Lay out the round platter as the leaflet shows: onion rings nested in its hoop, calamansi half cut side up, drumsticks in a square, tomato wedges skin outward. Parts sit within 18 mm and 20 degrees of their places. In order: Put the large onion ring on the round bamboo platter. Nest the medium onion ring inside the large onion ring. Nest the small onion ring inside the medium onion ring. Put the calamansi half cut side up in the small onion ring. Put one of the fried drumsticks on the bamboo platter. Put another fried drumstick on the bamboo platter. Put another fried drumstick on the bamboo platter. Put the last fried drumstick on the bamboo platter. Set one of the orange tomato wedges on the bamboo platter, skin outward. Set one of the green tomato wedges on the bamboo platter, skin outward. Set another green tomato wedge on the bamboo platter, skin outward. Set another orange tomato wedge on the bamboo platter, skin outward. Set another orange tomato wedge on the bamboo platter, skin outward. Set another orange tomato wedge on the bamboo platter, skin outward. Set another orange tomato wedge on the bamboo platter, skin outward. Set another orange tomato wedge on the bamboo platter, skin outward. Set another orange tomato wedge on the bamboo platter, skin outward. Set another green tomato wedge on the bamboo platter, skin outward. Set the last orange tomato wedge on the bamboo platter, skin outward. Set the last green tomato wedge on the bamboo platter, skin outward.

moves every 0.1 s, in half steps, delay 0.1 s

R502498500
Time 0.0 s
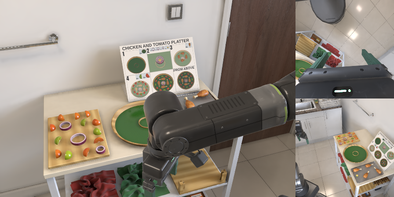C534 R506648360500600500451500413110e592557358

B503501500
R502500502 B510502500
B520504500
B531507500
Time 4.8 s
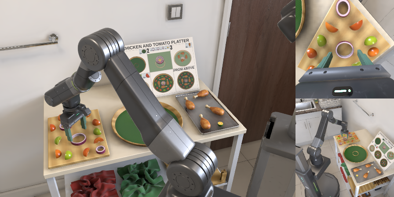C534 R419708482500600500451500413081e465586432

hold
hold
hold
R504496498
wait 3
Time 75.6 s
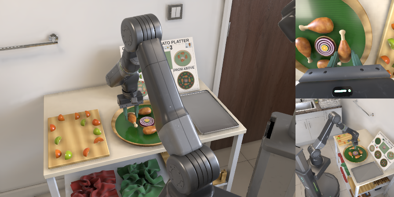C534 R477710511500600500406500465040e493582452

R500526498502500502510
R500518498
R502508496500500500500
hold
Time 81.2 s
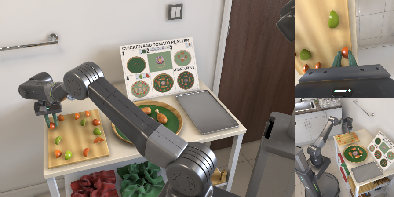C534 R386711503500600500403500476020e447617443

R552472495500510500500
R578478493500516500500
R608486489500522500500
R628492488500524500500
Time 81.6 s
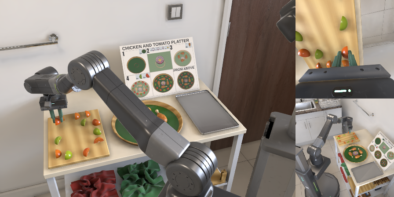C534 R396706503500600500401500483020e454605442

R635498486500526500500
R635498486500528500500
R637498486500528500500
R638498488500528498500
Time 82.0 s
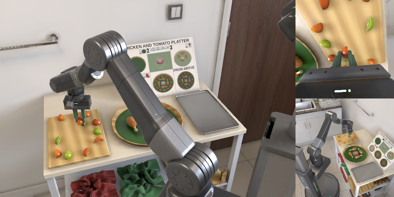C534 R424705500499600501400499503020e468589441

R638500488500526498500
R635500486500526498500
R637498486500528500500
R637498486500528500500
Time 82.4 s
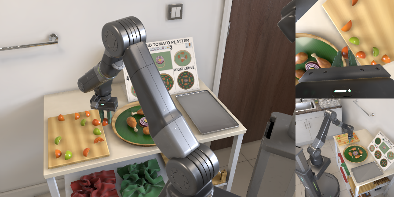C534 R453705498500600501403499522020e483579441

R637498486498526498500
R635500486498526498500
R636498488500528498500
R634500488502528498500
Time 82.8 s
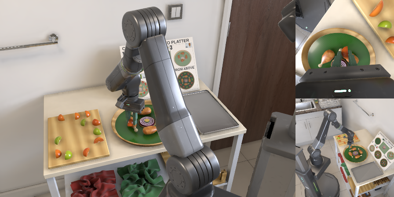C534 R482705496499600500409499542020e497573442

R624504489500524500500
R610512489500520500500
R588518491500518498500
R568524492500514498500
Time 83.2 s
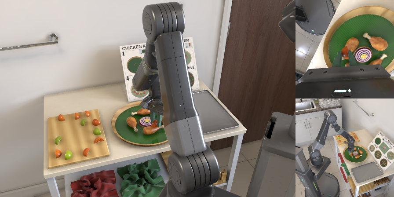C534 R509706494499600500418499558020e510570444

R546522495500508498500
R530516496500506498500
R514508497
R506504498
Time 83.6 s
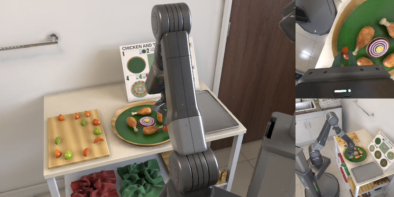C534 R520711494500600500423500564020e515572448

R502500498
hold
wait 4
R498500498
hold
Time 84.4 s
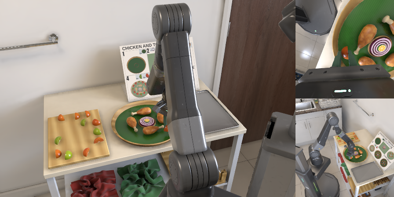C534 R520712494500600500423500564020e515572448

hold
hold
R500510498
R500522498
R500528498
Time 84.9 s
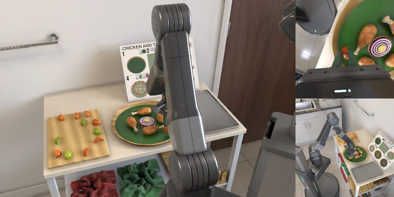C534 R520713494500600500423500564020e514573449

R500526498502500500509
R500518498
R500508498
hold
